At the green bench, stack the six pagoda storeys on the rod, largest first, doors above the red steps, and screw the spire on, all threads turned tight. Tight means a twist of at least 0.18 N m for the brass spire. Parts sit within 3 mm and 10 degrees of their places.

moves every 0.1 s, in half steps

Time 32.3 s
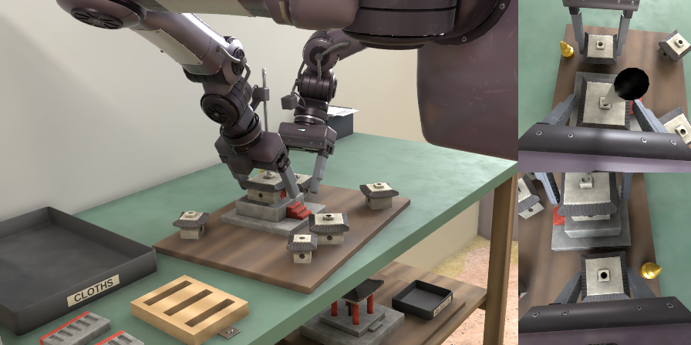C518 R512600532474587457414500552071e592507525 L500591506528587542583500444094e462496412

R502486496 L498488495
R502470496500502500500 L495476487
R500450496500508500500 L487460475
R498434490500516500500 L480450462500498500500
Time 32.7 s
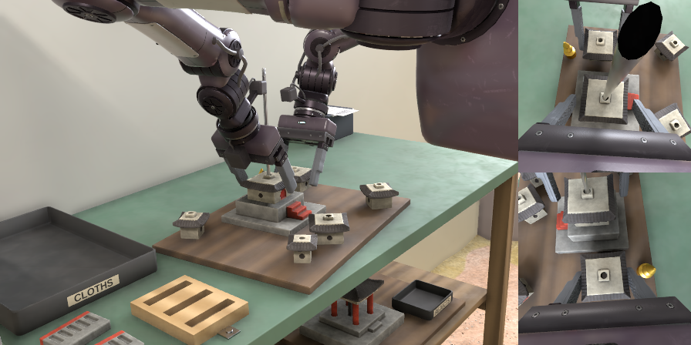C518 R512595532473587458416500554071e595505527 L499586504528587542583500444094e460493408

R496430485500526500500 L470452445497496501500
R494432484500534500500 L462462428497494503500e484476432
R492436483499538502500 L457474415497492503500e488478423
R492438483499538502500 L454482407495490502500
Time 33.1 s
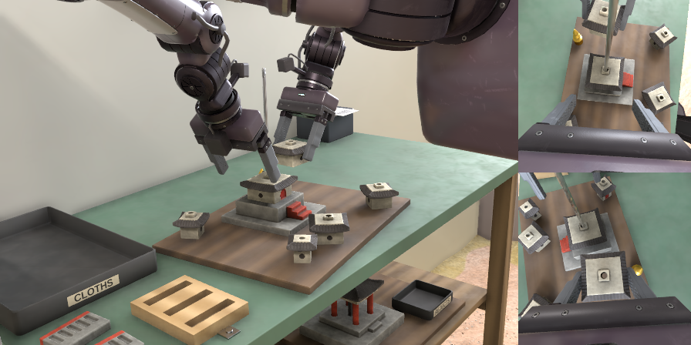C518 R511580529464587466432500573071e606502529 L490577489524588541585501448094e457487392

R492440483500536500500e529486504 L452484406495490502500
R491438485500536500500 L452482406495490502500
R492438483500538500500 L453484409495490502500
R496440485498538499500 L459486416495490502500
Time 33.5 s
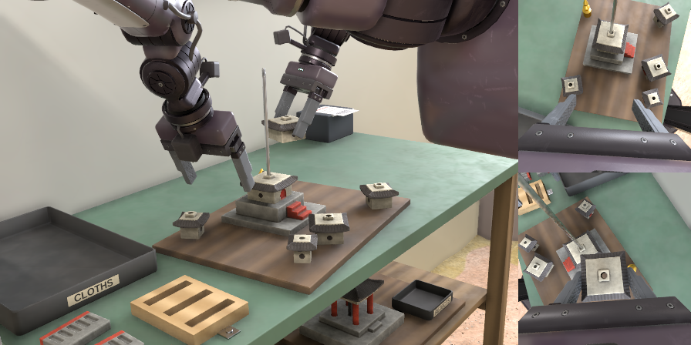C518 R509567525456587478455500589071e614499530 L480574469520590540589500455094e457487370

R495438487499536502500 L469488438495492502500
R495438487499536502500 L482492461
R497440488500538500500 L493496482
R495440487500538500500e492474499
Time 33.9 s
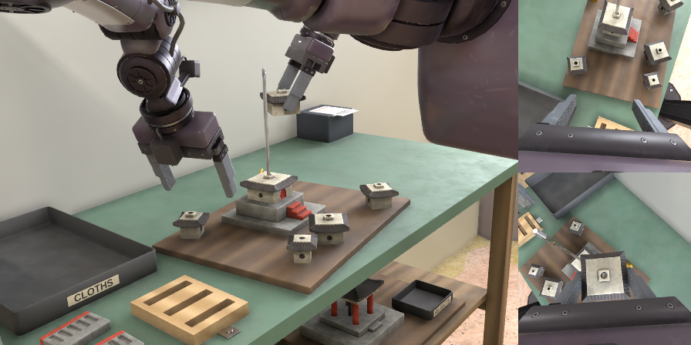C518 R507554523451587492482500598071e616496530 L475572459518590539591500458094e459489360

R496438485498536499500e484470497
R498438486498536499500e476472496
R496438485500538500500e474468495
R497440483500538500500e471456491
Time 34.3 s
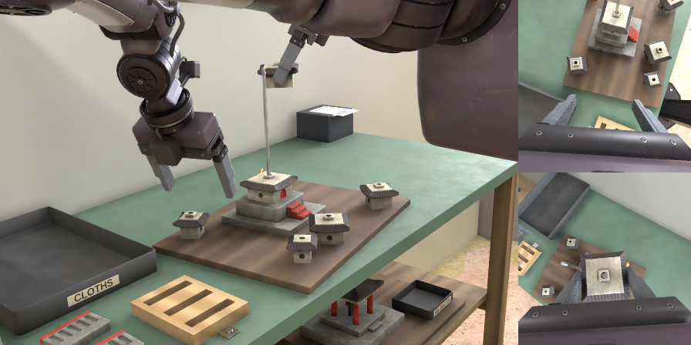C518 R506541520451587506511500599071e612489529 L475572459518591538591500458094e459490360

R497442483500538500500e472438485
R496446481500538500500e468428479
R491456472500538500500e459428473
R487472461500536500500e449432466
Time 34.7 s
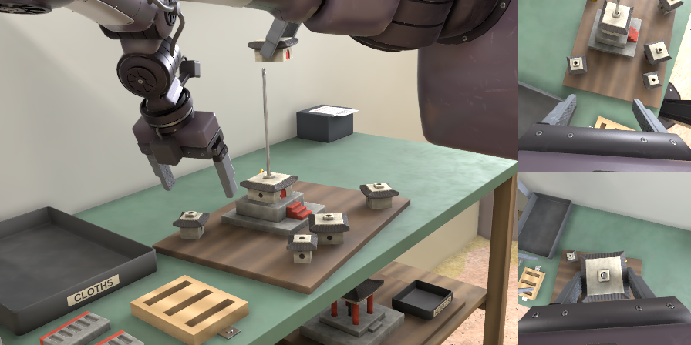C518 R504530515454587520539500592071e605474524 L475572459518591538591500458094e459489360

R483488455500530500500e448444464 L501500498
R482498457499522502500e452456465
R488502468499514502500e468472475
R497502483e481484485
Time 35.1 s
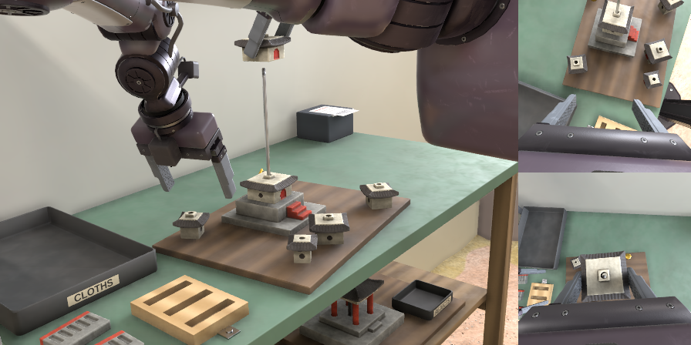C518 R499529506458587527555500584071e596464517 L474572459518591539591500458094e459490360

R502502495
hold
hold
hold
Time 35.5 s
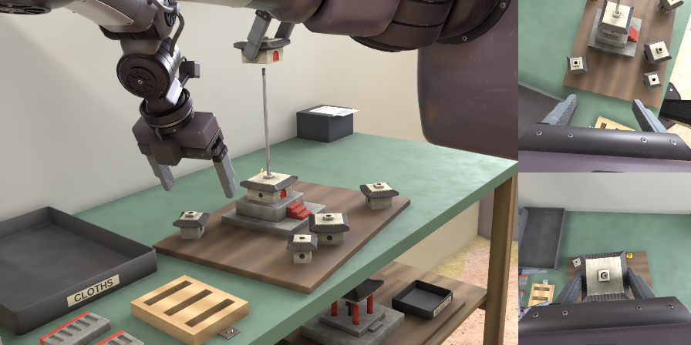C518 R499529506458587527555500583071e595463517 L475572459518591538591500458094e459490360

hold
R503502499502500501500
R504506500502502501500
R504508500
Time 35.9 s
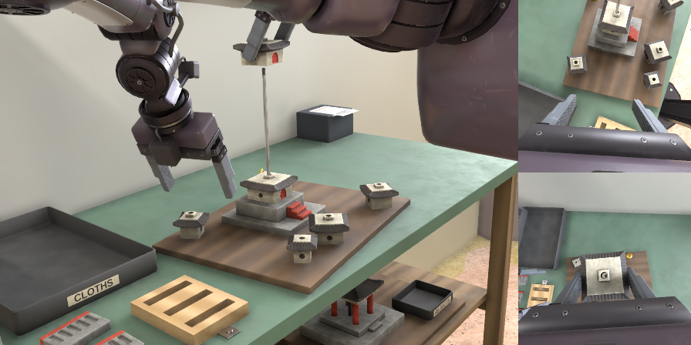C518 R499530506459587528556500583071e595463517 L474572459518591539591500458094e459490360

R504508500
R504510500
R504510500
R504510500
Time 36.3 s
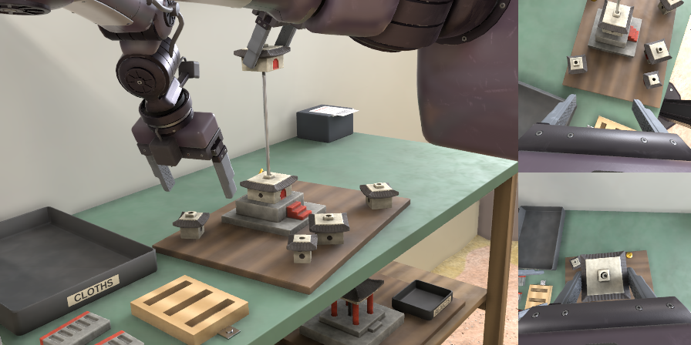C518 R499533506459587528556500583071e594464517 L474572459518591538591500458094e459490360

R503508499
R503508499
R504508500
R504508500
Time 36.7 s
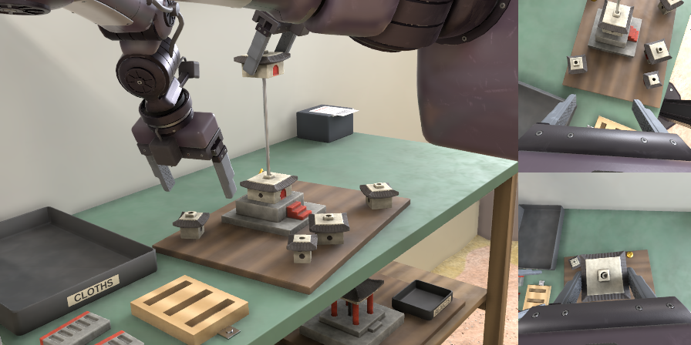C518 R499536506459587528556500583071e594466518 L474572459518591538591500458094e459490360

R503508499
R503510499
R504508500
R503498499
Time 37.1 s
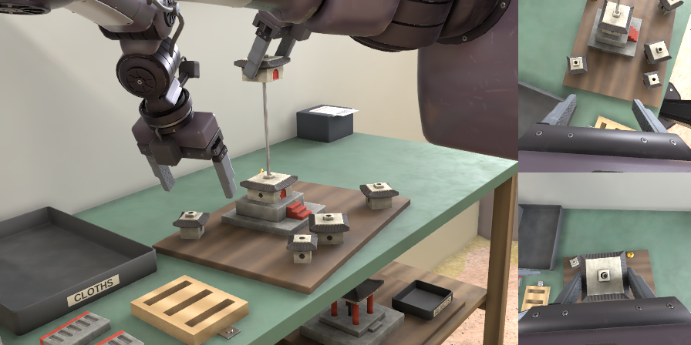C518 R499537506458586529556500583071e594467518 L474572459518591539591500458094e459490360

R504498500
hold
hold
hold
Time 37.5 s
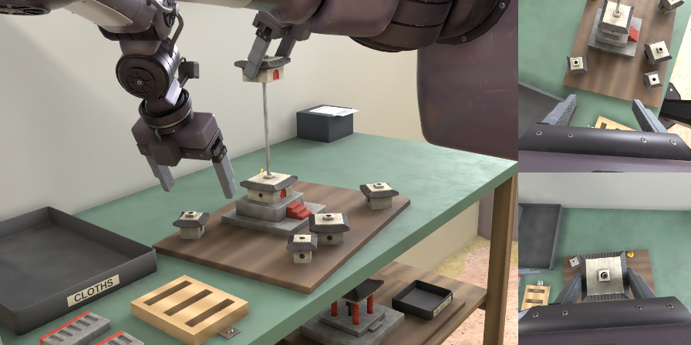C518 R499537506459587528556500583071e594467518 L474572459518591538591500458094e459490360

hold
R503492497
R503488499
R504490500
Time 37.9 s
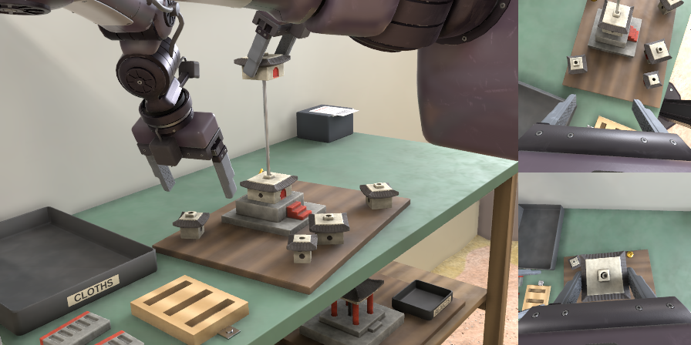C518 R499536506459587528556500583071e594466518 L474572459518591539591500458094e459490360

hold
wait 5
R504498502
hold
hold
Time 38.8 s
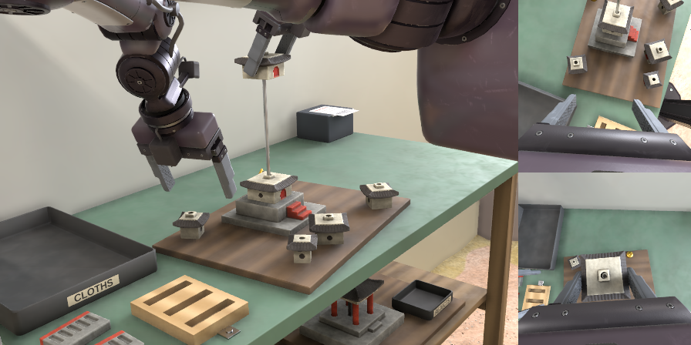C518 R499536506459587528556500583071e594466518 L474572459518591538591500458094e459490360

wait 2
R505498498
R505500498
R505504498
R503508499
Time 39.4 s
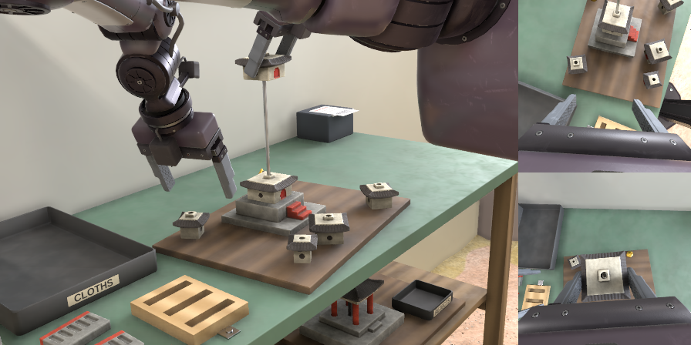C518 R500537506459587528556500583071e594467518 L474572459518591538591500458094e459490360

R503508499
R503504499
hold
hold
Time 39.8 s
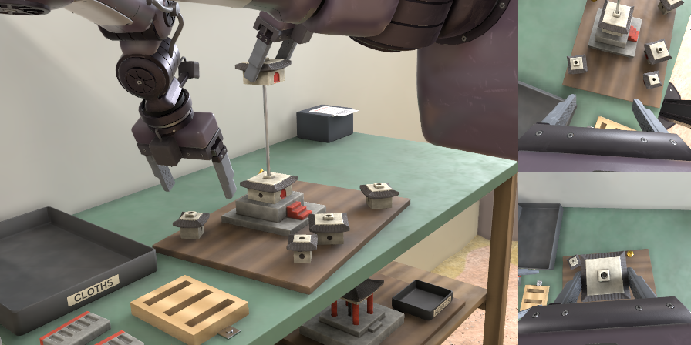C518 R500538506459587528556500583071e594467519 L474572459518591538591500458094e459490360

R504508500
R504520500
R504538500
R503552499
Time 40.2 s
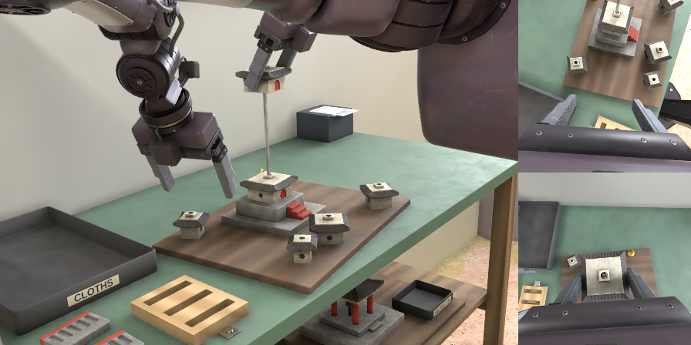C518 R500543506459587528556500583071e593470519 L474572459518591539591500458094e459490360

R503562499e488528508
R503566499e488528508
R505566498e488532508
R505566498e488536508
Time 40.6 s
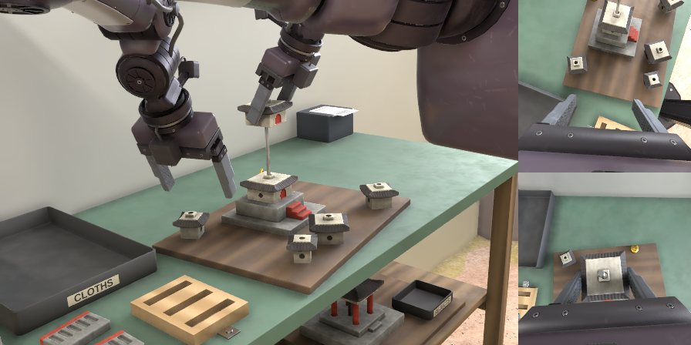C518 R499558506459587528556500583071e590476521 L474572459518591539591500458094e459489360

R504566500e488538508
R503564499e487536505
R503562499e488532503
R504554500e490528502
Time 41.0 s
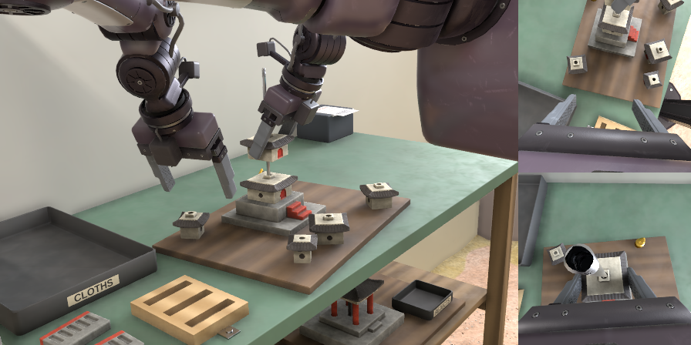C518 R500573506459587528556500583071e587484522 L474572459518591538591500458094e459490360

R504536500
R505520498
R503508497
hold
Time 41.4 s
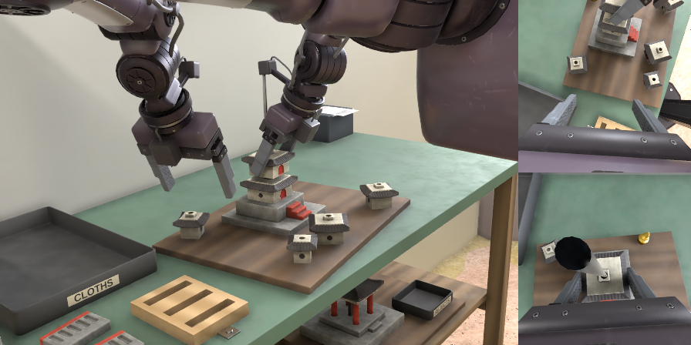C518 R500579506459587528556500583071e586487522 L474572459518591538591500458094e459490360

hold
hold
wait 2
R502502501
R502506501
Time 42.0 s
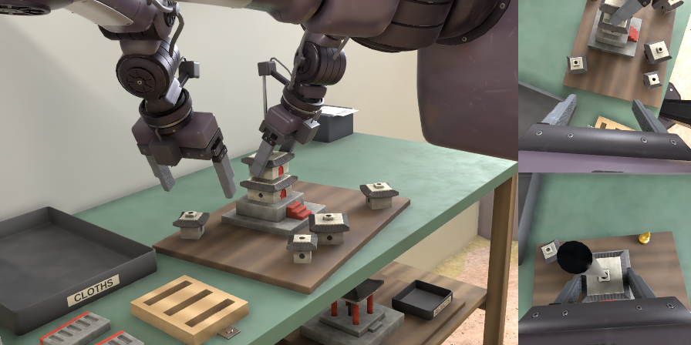C518 R500580506459587528556500583071e586487522 L474572459518591539591500458094e459490360

R504508500
R504508500497498501500
hold
R504500500500500500500
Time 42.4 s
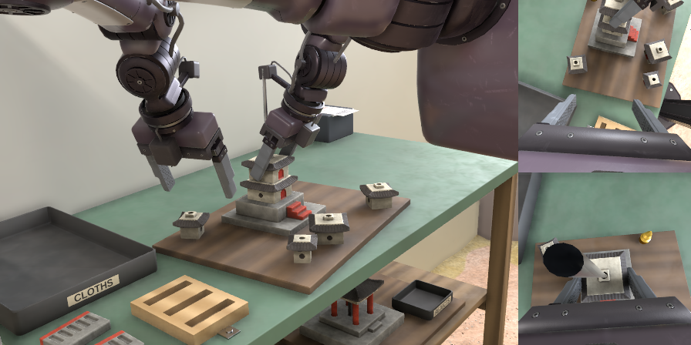C518 R500581506458587527555501583071e587489523 L474572459518591539591500458094e459490360

hold
hold
R503502499500500500517
hold
hold
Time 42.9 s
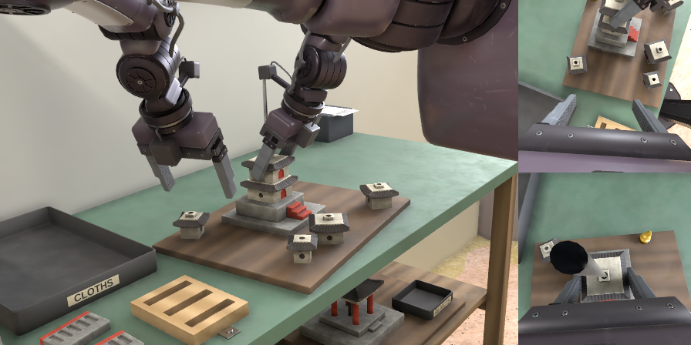C518 R500581506458587528555500583072e586489523 L474572459518591539591500458094e459490360

hold
hold
hold
R503496499
R506488496499496502500
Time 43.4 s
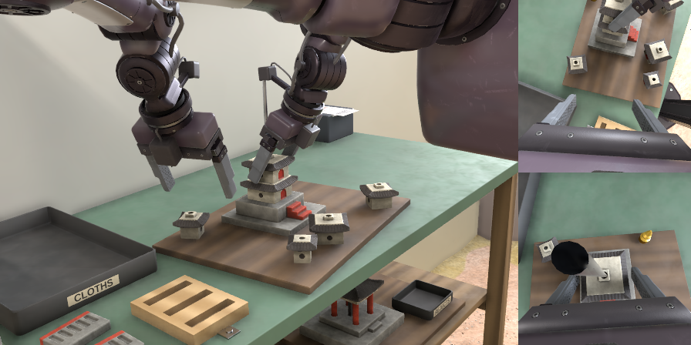C518 R500582506458587528555500583088e586489523 L474572459518591538591500458094e459490360

R512476492499492502500
R524460486500486500500
R530452481500478500500e540470509 L506498501
R537458481500472500500e552470510 L518502504497504503500
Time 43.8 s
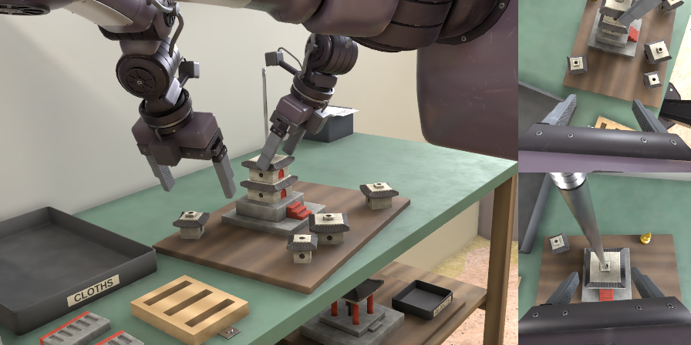C518 R504574503455587523546500589088e593484524 L475572459518591539591500458094e459489360

R541470486500466500497 L533508510494510504497
R544484489500464500500 L556516521489518506500
R548492491500464500500 L579522529483524510500
R550494492500462500500 L592524534481528513500e497470634
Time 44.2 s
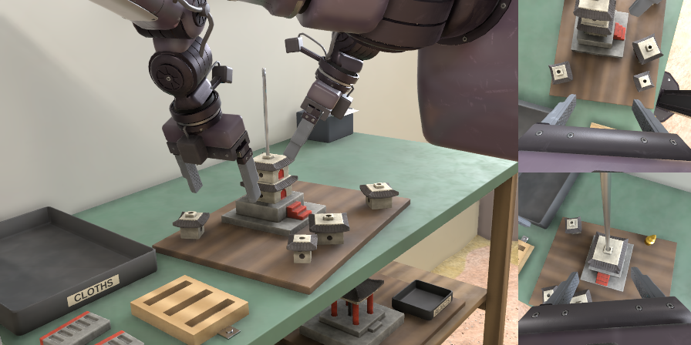C518 R513570500451587510521500598088e608482527 L486576463518594528585500447092e457486375

R549494489498462499500 L596526534481530513497e509472642
R550494487500462500496 L595526533483530514500e526482647
R547494488500462500495 L593524533482530516500e542490648
R545496492500462500500 L591524532484530517500e556494641
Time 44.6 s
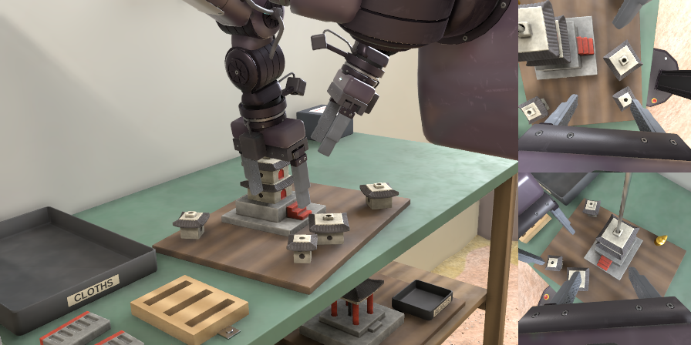C518 R523569498450587495491500600080e623483527 L506582471511599511570500429089e462481407

R545500498500462500500 L586524532486530516500e568496629
R543506506500464500500 L567518526490532513500
R540512513500464500500 L547512517493534510497
R537514516500462500500 L529508509498536505500
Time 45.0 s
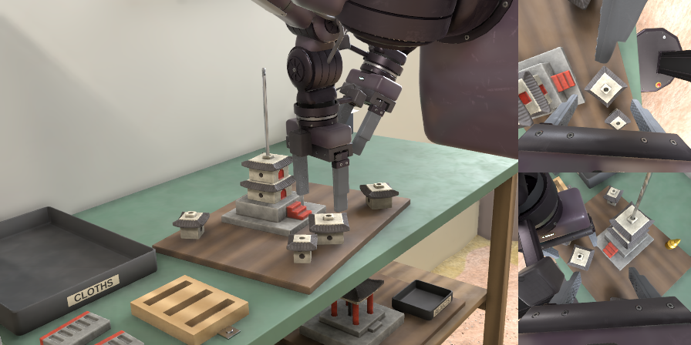C518 R533570500453586481464500593080e635486526 L522586477502600501551500414089e475481429

R537514516501462498500 L514504502498542504500
R538514517501462498500 L504500500499564502500
R538514519500462500500 L503498499500588500500e520474509
R539514520500464500500e509510500 L503498499500598500500
